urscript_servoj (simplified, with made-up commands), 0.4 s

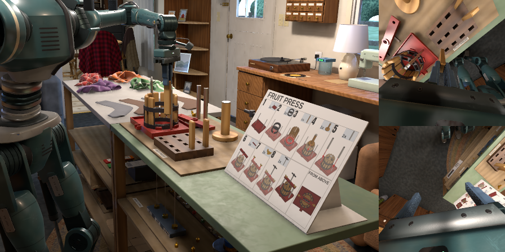R joints -23 135 52 99 -46 99 -138, 381 -249 520, 0 0 -100, 0 100 0, 110. L joints 112 77 -114 124 -88 85 30, 357 327 252, 0 0 -100, -27 -96 0, 11. Torso joints 484. Base. Camera 797 -1127 519, -23 93 -28, 97 24 1
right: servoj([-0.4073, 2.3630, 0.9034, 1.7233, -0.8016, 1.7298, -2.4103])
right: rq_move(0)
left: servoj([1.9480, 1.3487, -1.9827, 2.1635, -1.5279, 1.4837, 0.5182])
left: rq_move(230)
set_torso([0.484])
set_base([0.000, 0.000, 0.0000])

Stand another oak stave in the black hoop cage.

right: servoj([-0.4074, 2.3632, 0.9031, 1.7234, -0.8025, 1.7296, -2.4104])
left: servoj([1.9995, 1.6767, -1.8966, 2.1879, -1.5572, 1.6786, 0.5295])
left: rq_move(255)
